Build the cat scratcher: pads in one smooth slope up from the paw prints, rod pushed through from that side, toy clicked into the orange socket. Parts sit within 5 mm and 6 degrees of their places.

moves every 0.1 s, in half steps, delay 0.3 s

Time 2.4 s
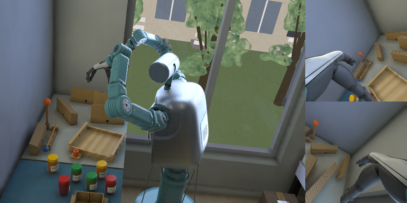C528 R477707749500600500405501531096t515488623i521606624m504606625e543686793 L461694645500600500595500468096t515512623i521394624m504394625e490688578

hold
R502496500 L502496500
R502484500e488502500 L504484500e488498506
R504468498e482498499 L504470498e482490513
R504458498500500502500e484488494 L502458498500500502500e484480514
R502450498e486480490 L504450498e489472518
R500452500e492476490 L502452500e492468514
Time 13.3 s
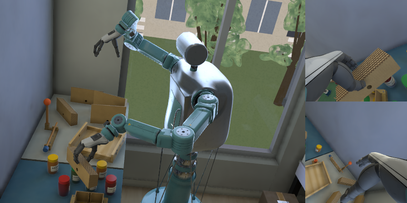C528 R465670674501600500405501470096t515488623i521606624m504606625e493666740 L469740539475595479572533561041t516481624i521425625m504425625e566698543

B498499517
hold
hold
hold
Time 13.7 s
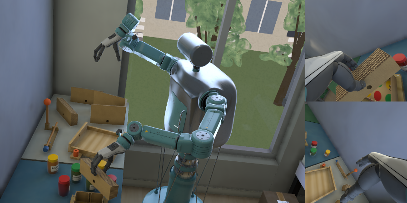C528 R467670665501600500407501462096t515488623i521606624m504606625e488666731 L481740531477595477567533567041t515482624i521425625m504425625e581698542

hold
hold
L500482504
L500466512500504500500
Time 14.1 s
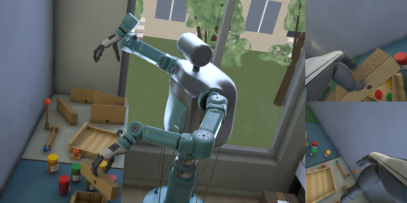C528 R466670665501600500407501462096t515488623i521606624m504606625e488666732 L481740531477595477567532567041t515482624i521425625m504425625e580698542

L501466530500508500500
L503478548498512498500
L502494570498518498500
L502508588498522498500
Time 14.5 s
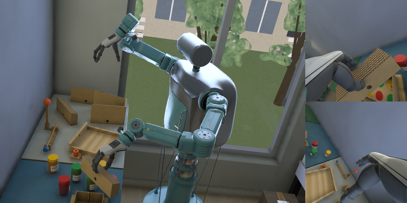C528 R466670665501600500407501462096t515488623i521606624m504606625e488666731 L481735534476595478569533565041t515482624i521425625m504425625e581696541

L503514600498526496500t499490499i500506499e488502504
L501514604498526496500e482502507
L503516606498526498500e478506509
L503516604498526498500e474508511
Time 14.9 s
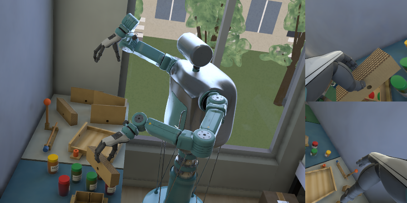C528 R466670665501600500407501462096t515488623i521606624m504606625e488666731 L481736554475595480580532550041t514482624i521426625m504425625e580697542

L503516604498528498500e472508513
L503516604498528498500e468510515
L503516604498528498500e465512519
L503516604498526498500e459512523
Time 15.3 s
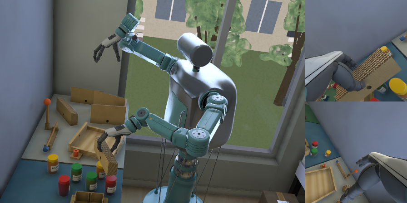C528 R466670665501600500407501462096t515488623i521606624m504606625e488666731 L482739574472595483588532535041t514482624i521426625m504425625e574698544

L503514604498526498500e457512527
L503514604498528498500e455512529
L503514604498528498500e453512533
L503516604498526500500t502489498e451512539
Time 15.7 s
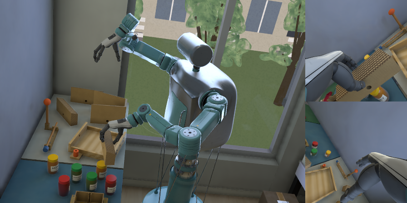C528 R466670665501600500407501462096t515488623i521606624m504606625e488666731 L483742597471595487593531517041t514482624i521426625m504425625e566701549

L503514604498526500500
L503516604498528500500
L503520600496526500500
L501524594496524500500e457514549
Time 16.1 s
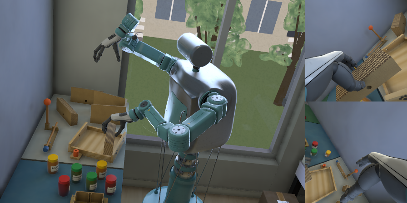C528 R466670665501600500407501462096t515488623i521606624m504606625e488666731 L483746622469595491595531495041t515481624i521426625m504425625e555703557

L502540576498520500500e469518543
L501554552500514500500
L501552528500508500500
L500540512
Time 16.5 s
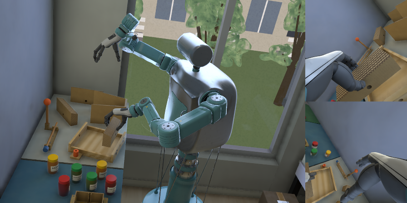C528 R466670665501600500407501462096t515488623i521606624m504606625e488666731 L483751639468594494593531480041t515481624i521425625m504425625e547707567

L502522504
hold
L500500498
hold
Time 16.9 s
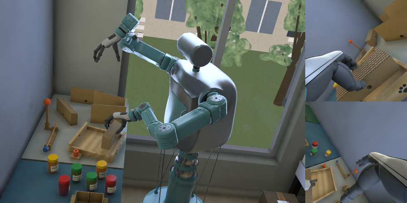C528 R466670665501600500407501462096t515488623i521606624m504606625e488666731 L484760643467594495592531476041t515481624i521425625m504425625e546713570

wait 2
L508508500
L514520500500500498500
L514524502498498498500
L510524506t500490498
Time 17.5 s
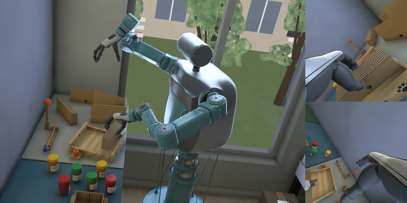C528 R466670665501600500407501462096t515488623i521606624m504606625e488666731 L485762643468594495592530476041t515481624i521425625m504425625e547714570

L506520508
L504518506502500498500
L502514502504500498500e502502498
L502510498506500500500
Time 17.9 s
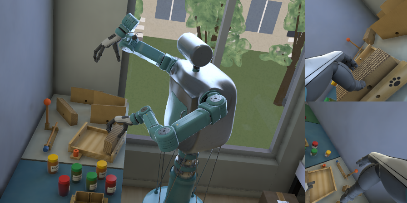C528 R466670665501600500407501462096t515488623i521606624m504606625e488666731 L487766644468595494593529477041t515482624i521425625m504425625e548717571

L502508494506500500500
L502508494506500498500
L500506494506500498500
L500508494508500498500
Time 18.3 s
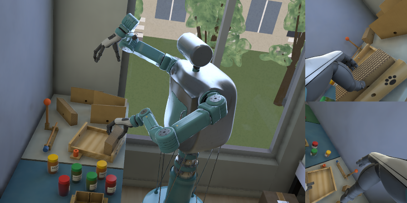C528 R466670665501600500407501462096t515488623i521606624m504606625e488666731 L487769643469595497593530478041t514482624i521426625m504425625e549718570

L500508494508500500500
L500506494506500500500
hold
L500502498
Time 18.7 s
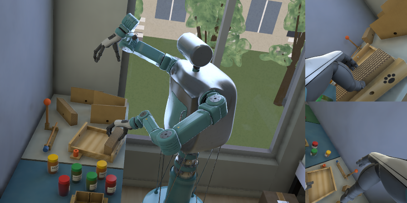C528 R466670665501600500407501462096t515488623i521606624m504606625e488666731 L487770642470595503593530480041t514482624i521426625m504425625e551719568

hold
hold
R490516508500498500500t500502501i500498501m500497500e501504518 Lt501492499i500504499
R478534517t500508501i500492501m500492500e503508542 L500496500t500497500i500502500m500501500
